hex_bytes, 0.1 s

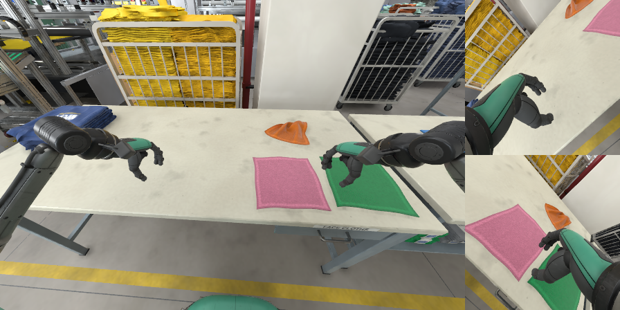R 297 350 293, 0 100 0, -21 0 98, 52, tips 15 13 124, 24 80 126, 6 80 125, -10 40 66, -21 39 60. L -253 355 319, 1 100 0, -30 0 -95, 52, tips 15 -13 124, 24 -80 125, 6 -80 125, -10 -40 66, -21 -39 60. Base. Head 3 36. Camera 1295, 0 68 73, 100 1 0

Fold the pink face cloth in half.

80080080080080080076D8008008008008008008008008008008008008008008008008008008008008007718008008008008008008008008008008008008008008007E5722800800800
